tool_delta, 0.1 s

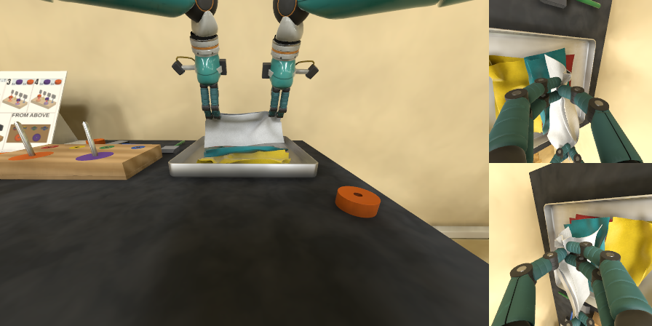R 88 27 499, 0 86 52, 0 52 -86, 0, tips 0 -14 143, 12 1 142, -12 -2 145. L -85 19 500, 0 86 51, 2 -51 86, 0, tips 0 -9 140, 12 -21 145, -12 -21 145. Base. Head 0 20. Camera 155, 0 34 94, 100 0 0

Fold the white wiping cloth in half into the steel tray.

R500511506500500500501t500518491i500493496m500484491 L500490504500500500500t500488491i500514495m500513495 B500500500
